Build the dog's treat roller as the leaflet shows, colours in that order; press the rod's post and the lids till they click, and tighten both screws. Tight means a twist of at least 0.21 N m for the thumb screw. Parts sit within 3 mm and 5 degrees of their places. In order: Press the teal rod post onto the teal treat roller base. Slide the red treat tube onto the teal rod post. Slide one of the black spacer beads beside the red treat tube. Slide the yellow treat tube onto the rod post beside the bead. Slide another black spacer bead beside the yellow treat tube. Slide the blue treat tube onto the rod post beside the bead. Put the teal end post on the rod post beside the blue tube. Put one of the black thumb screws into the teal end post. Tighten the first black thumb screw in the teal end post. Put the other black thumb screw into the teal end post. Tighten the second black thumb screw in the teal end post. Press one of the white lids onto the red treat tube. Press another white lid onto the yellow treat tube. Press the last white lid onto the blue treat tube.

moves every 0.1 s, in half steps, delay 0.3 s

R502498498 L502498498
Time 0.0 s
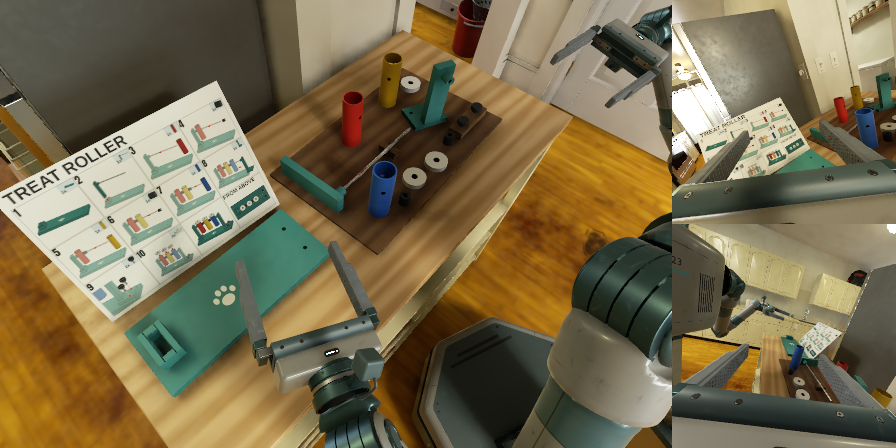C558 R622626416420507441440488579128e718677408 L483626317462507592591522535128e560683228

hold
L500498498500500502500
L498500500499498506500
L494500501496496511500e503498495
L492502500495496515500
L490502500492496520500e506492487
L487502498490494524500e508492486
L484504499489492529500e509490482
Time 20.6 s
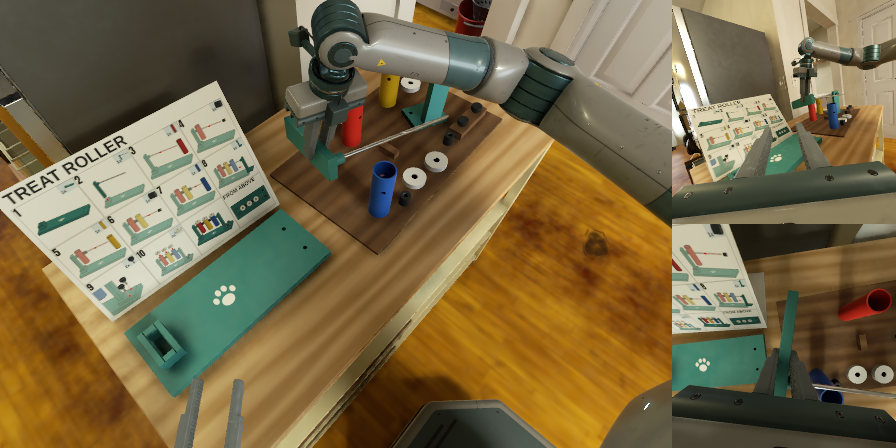C558 R489641381485598509588509547019e579599381 L462643283505495600600503495045e501675150

R466480374477534494500e440486454 L520510574506518497500
R466482374476534492500e440480450 L513502536
R466482372476534492500e446480451 L508500509500502500500
R464480373476534492500
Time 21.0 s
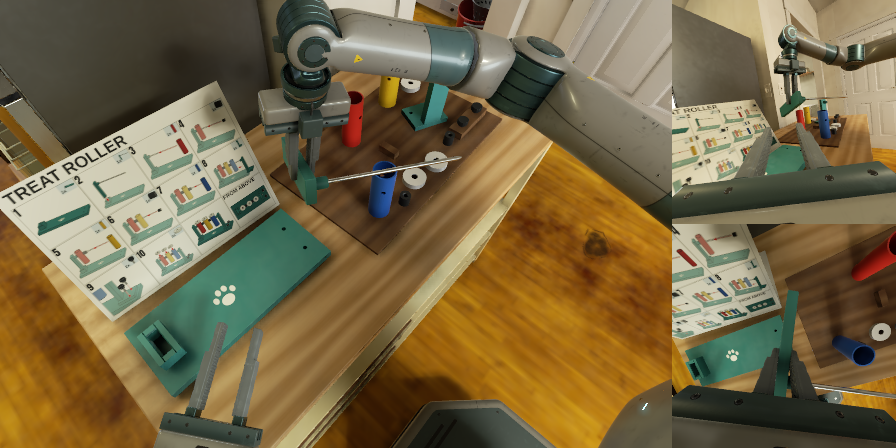C558 R483637360490599497596510525019e569594374 L466647302519487597598501481045e497683171

R464482373477534494500
R464484374477534494500
R464484374475534495500
R466482382476532492500
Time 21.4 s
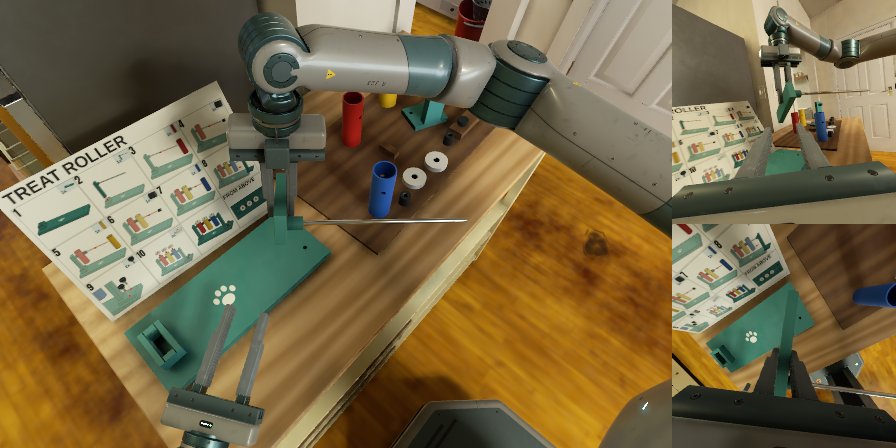C558 R476635337493598484600507503019e560591365 L467647305521487597598501479045e497683172

R477486419483522495500
R490490459
R500496492498504500500
R504496501
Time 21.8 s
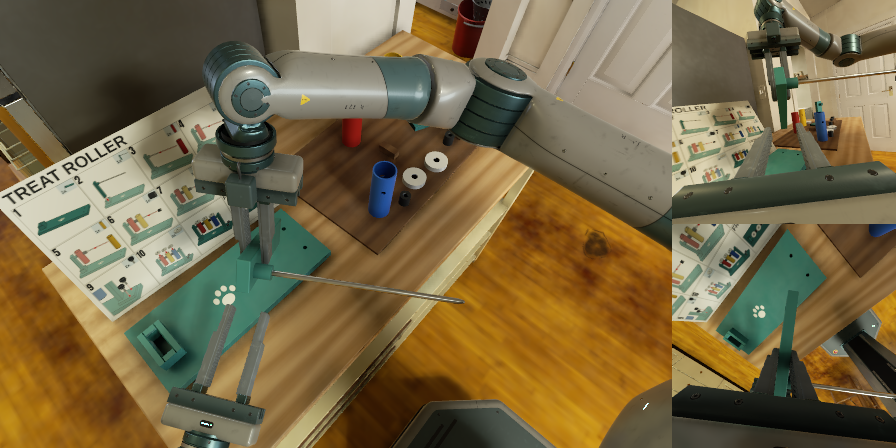C558 R470633318493596472599502483019e554592358 L467648305521487597598501479045e497683172

hold
R504496499 L502496502500500500495
L505488517
L509480537500500500496
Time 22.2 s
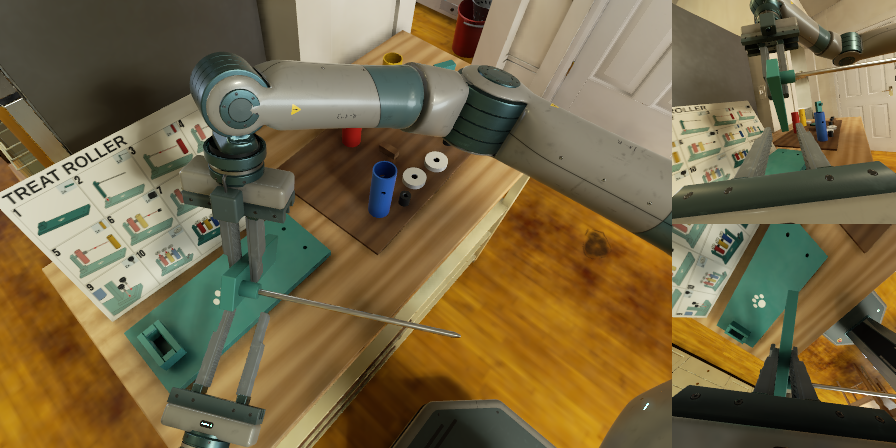C558 R468632312492595469598501478019e552592356 L467648305521487597598501479045e497683172

L514474550
L512474553
L514476550
L513478546
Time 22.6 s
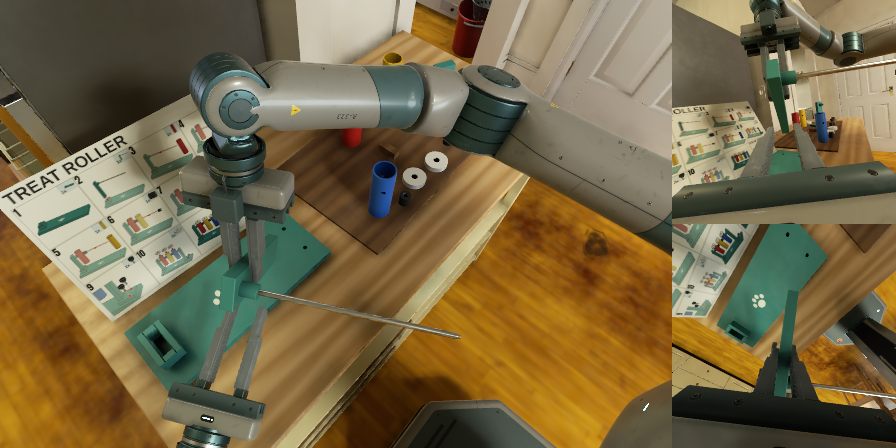C558 R468632312493595469598501478019e552592356 L467646308521487597598501478036e495683174

L513478546
L513478546
L513480546
L512480542
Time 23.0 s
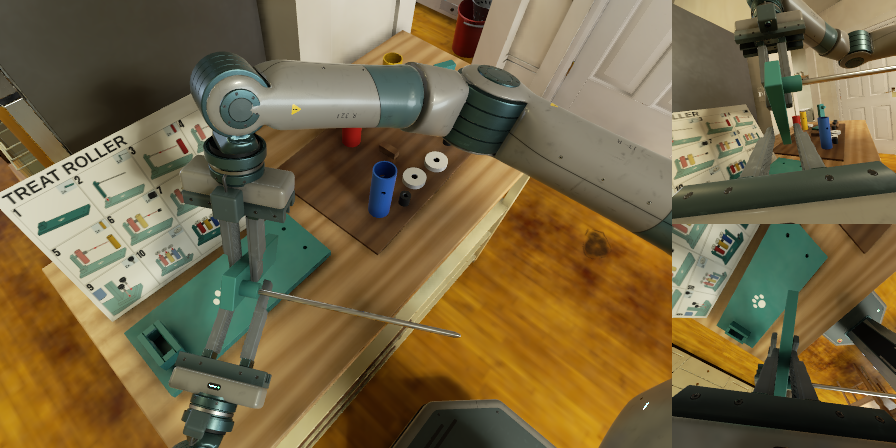C558 R468632312493595469598501478019e552592356 L469642318522487597598501478036e490682183

L510484529
L507492515
L505496503
hold
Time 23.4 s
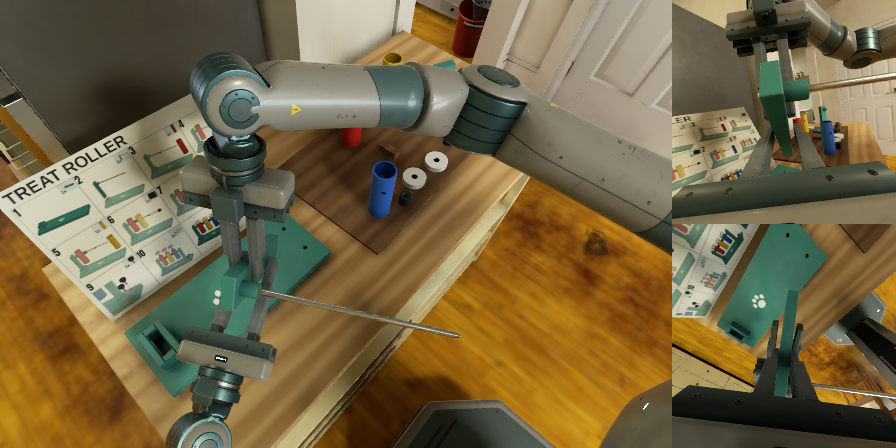C558 R468632312493595469598501478019e552592356 L471639325521487597598501478036e488681188

L504498499500500500465
hold
hold
hold
